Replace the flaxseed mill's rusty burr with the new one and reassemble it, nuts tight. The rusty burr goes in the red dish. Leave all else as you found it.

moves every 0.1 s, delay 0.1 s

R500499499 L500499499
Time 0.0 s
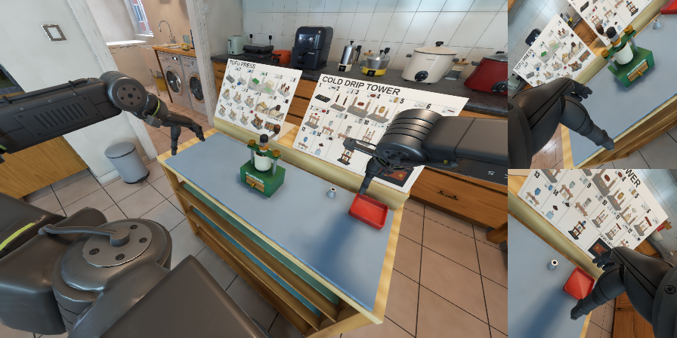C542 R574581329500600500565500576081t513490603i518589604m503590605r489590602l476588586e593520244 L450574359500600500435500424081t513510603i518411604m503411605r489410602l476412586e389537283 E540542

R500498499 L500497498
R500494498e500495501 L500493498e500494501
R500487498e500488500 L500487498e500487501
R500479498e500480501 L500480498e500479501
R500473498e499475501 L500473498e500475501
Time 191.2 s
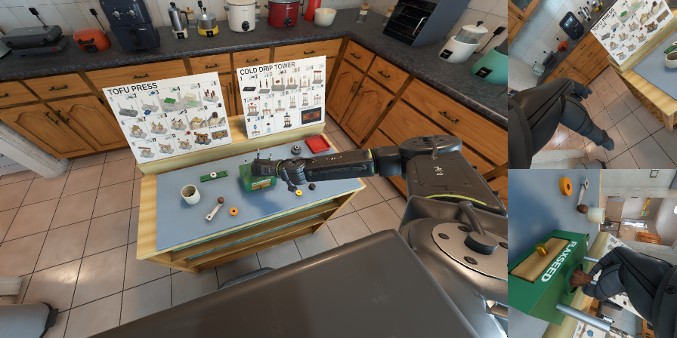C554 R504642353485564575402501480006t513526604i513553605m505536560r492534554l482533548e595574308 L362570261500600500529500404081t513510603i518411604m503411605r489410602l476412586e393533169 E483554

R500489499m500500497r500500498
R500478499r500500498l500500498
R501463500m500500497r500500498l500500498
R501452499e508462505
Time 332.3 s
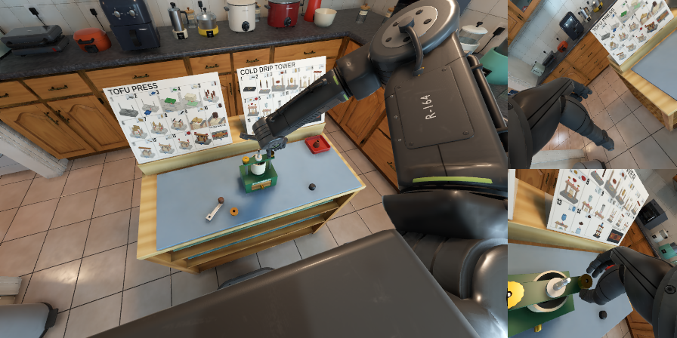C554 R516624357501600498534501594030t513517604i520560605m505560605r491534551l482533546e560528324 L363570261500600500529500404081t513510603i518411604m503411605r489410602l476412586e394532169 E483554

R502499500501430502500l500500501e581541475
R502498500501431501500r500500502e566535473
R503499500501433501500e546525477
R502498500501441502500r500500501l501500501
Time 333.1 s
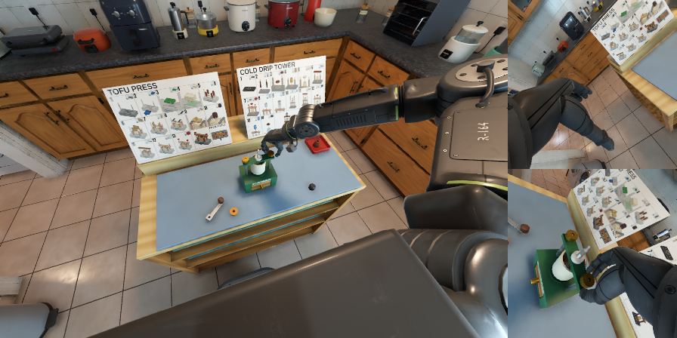C554 R516624357501600499414502551030t513518604i520561605m505561606r492534555l482533549e591541314 L363570261500600500529500404081t513510603i518411604m503411605r489410602l476412586e394532169 E483554

R502499499500449501500
R501499499499441502500
R500498499499436502500
R499499499499432502500e457517523
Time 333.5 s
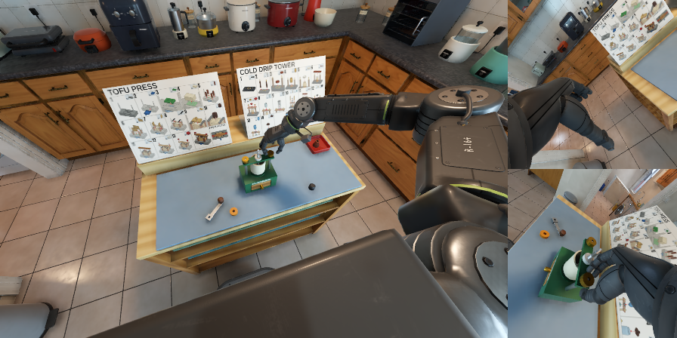C554 R516623358502600500400502494030t513518604i520561605m505561606r492534555l482533550e591552315 L362570261500600500529500404081t513510603i518411604m503411605r489410602l476412586e393532169 E483554

R499500498500431502500
R499501498500437501500e445500524
R499503497500445500500e443485522
R499504498500453499500e434464520 Le499503501
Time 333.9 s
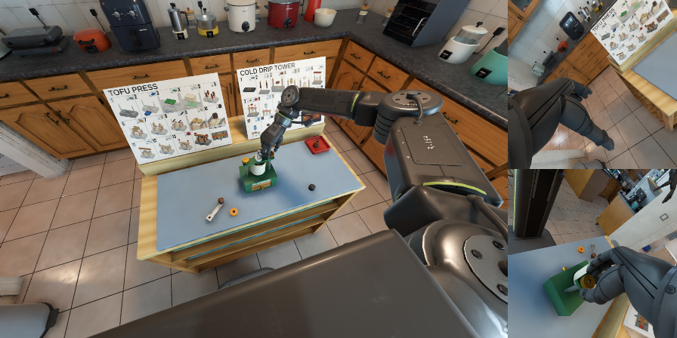C554 R516625357499600500432499427030t513518604i520561605m505561606r492534555l482533550e577558322 L363571261500600500529500404081t513510603i518411604m503411605r489410602l476412586e394532168 E483554

R501502500501464499500e437459515
R503499503501479499500
hold
R504498501501497499500
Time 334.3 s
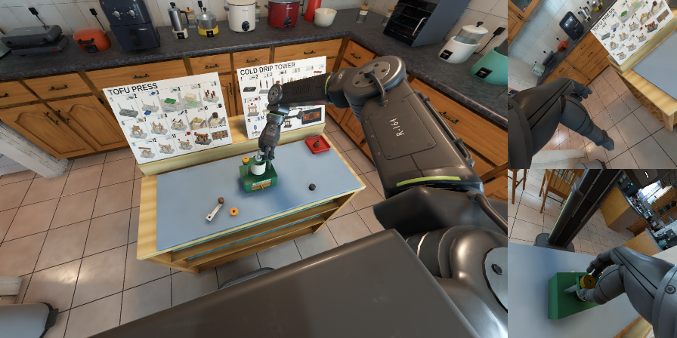C554 R516625357499600499464499407030t513518604i520561605m505561606r492534555l482533550e559547327 L363570261500600500529500404081t513510603i518411604m503411605r489410602l476412586e394532168 E483554

R504500500501499499500
hold
R501500499t500502500i500498500m500497500
R500499499t500504500i500496500m500494500
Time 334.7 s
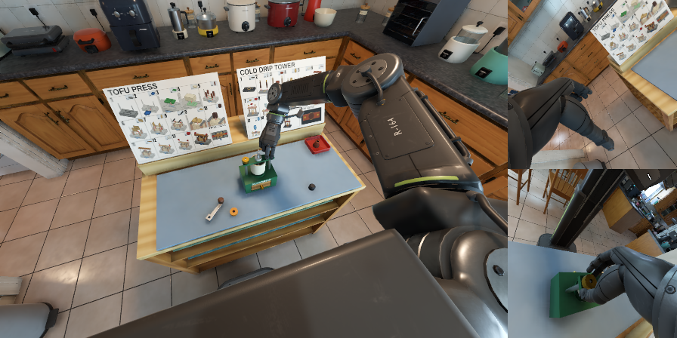C554 R516625357500600500466500406030t513518604i520561605m505560606r492534555l482533550e557546327 L363570261500600500529500404081t513510603i518411604m503411605r489410602l476412586e394532168 E483554

R500499499500501500500t500504500
R500499499500502500500t500504500i500496500m500494499
Rt500504500i500496500m500499499
R501500499500502500500t499499500i500496500e503504500
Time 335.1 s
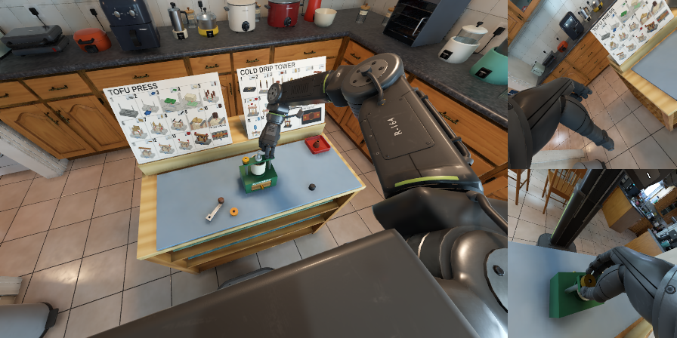C554 R516625357500600500465500406022t513521604i520556605m505555606r492534555l482533550e557546327 L363570261500600500529500404081t513510603i518411604m503411605r489410602l476412586e394532169 E483554

R501500499500503500500i500496500e506505499
R501500499500507500500t500504499i499499500m500498500e512507498
R501500499500515500500t501513497i499496498m500494498r500500498l500500498
R502500499500534500500t502520494i498492497m500491497l501500498e539511493
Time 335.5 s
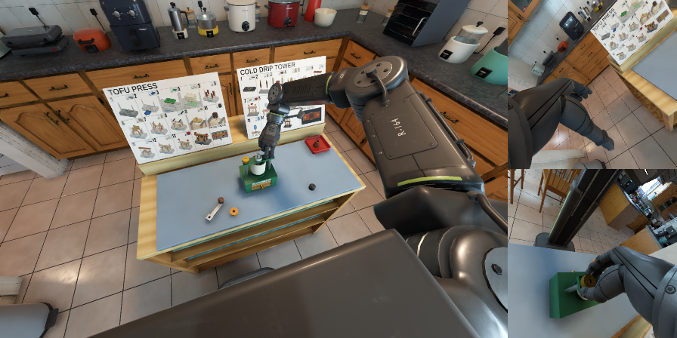C554 R516625357500600500460500408021t513521604i520554605m505555605r492534555l482533550e559547327 L363570261500600500529500404081t513510603i518411604m503411605r489410602l476412586e394532169 E483554

R502500499500553500500t502521493i499491497m500490496r500500497e561518484 Le499501501
R502499499501567500500l501500498e572518476
R502499500501572501500r500500498
R502499500501574501500r500500498l500500498
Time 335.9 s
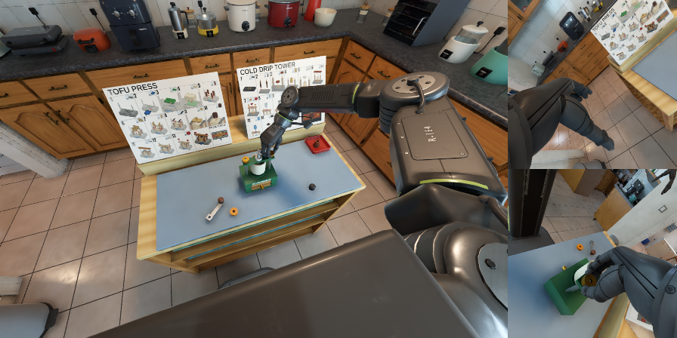C554 R516625357502600500416502446017t512524604i520553605m506555605r492533553l482533548e575551323 L363570261500600500529500404081t513510603i518411604m503411605r489410602l476412586e394532168 E483554

R502499500501571502500m499489496r500500498l500500498
R501499500500559502500
R501499500500544502500t502517494i498490497r500500498l500501498
R501499500500533502500
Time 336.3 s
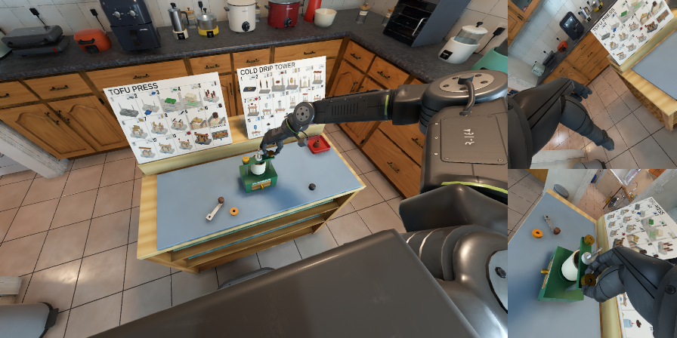C554 R516625358501600500402501520017t513525604i521554605m505555605r492533551l482533546e590547316 L362570261500600500529500404081t513510603i518411604m503411605r489410602l476412586e394532169 E483554

R502499499501528501500e485464503
R502499498500526500500t501518494r500501498l500501498e489476502
R501501497499531500500e509510496
R501501498499542500500e524542491
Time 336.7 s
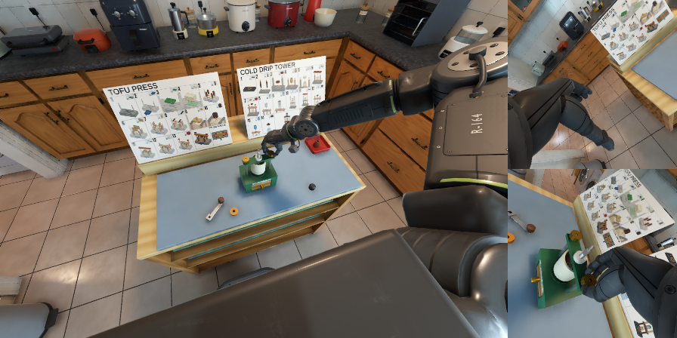C554 R516625357500600500414500551017t513524604i520553605m505555605r492534548l482534543e587536316 L363570261500600500529500404081t513510603i518411604m503411605r489410602l476412586e394532169 E483554

R503500500501555500500
R504499501502566499500t506518494i498493498m500488495r500501499
R503499501502572499500
R502499501501574500500i498490497e461512523
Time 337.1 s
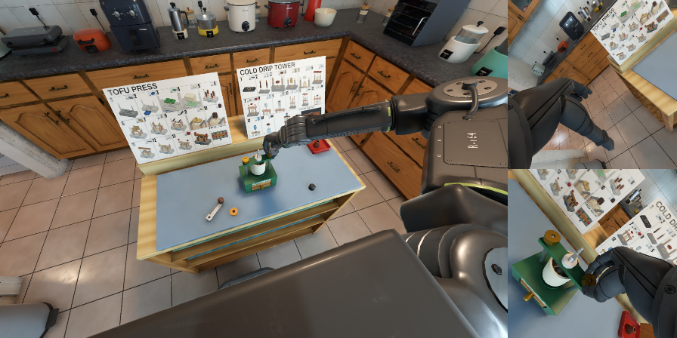C554 R515625357500600498459502591017t513525604i520554605m505556605r492535547l482535543e592548314 L363570261500600500529500404081t513510603i518411604m503411605r489410602l476412586e393532169 E483554

R502500500501575500500e444492528 Le499501501
R502500499500574499500t501517494r499501500e426466529
R503499499501569498500e420455523
R503498499501549497500e437464514
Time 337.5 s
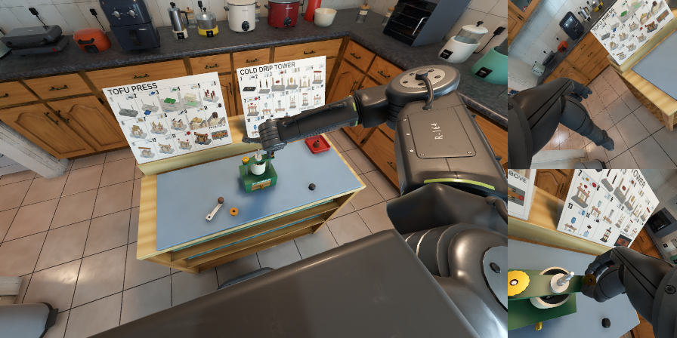C554 R515625357498600499541502591017t513525604i521553605m506555605r491535547l482535543e576548323 L362570261500600500529500404081t513510603i518411604m503411605r489410602l476412586e393532169 E483554

hold
hold
hold
Rt506519494i498493497
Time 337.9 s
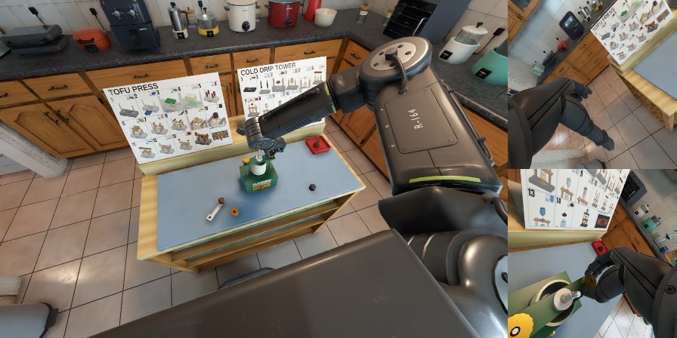C554 R516626357500600500568500573017t511524604i521552605m506555605r491536547l482535543e562539326 L363571261500600500529500404081t513510603i518411604m503411605r489410602l476412586e394532168 E483554

hold
R503499498499506500500e493496500
R503499498499515500500e482493501
R503499498500522500500e475490501
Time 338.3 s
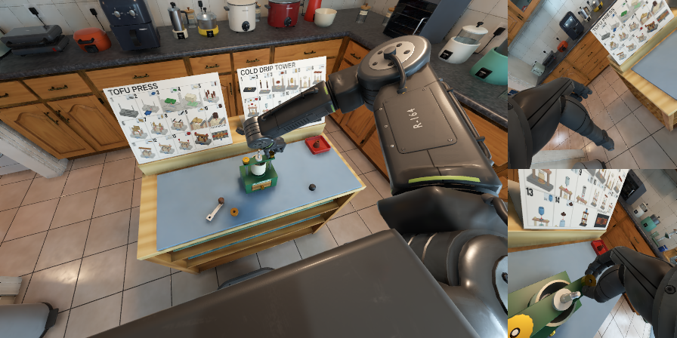C554 R516625357500600500570500571017t511524604i520552605m506555605r491536547l482535543e561539326 L363570261500600500529500404081t513510603i518411604m503411605r489410602l476412586e394532168 E483554

R503499498500526499500e472491501
R503499498500522499500e478492500
hold
Rt508519494
